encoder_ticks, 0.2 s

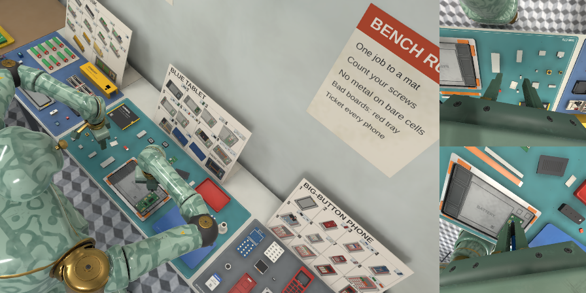R joints 88 24 -94 107 109 -102 -110, 429 -62 73, 0 0 -100, 71 -70 0, 11. L joints 84 52 -89 122 110 -104 93, 406 210 85, 0 0 -100, 18 98 0, 43. Torso joints 296. Base. Camera 57 -499 1282, 48 27 -84, 68 -72 15
3052,2322,974,3262,3293,889,794,11,3007,2643,1040,3439,3297,863,3101,43,296,0,0,2048

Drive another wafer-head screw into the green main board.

3021,2327,1012,3261,3293,849,472,0,3007,2643,1040,3439,3297,863,3101,43,296,0,0,2048
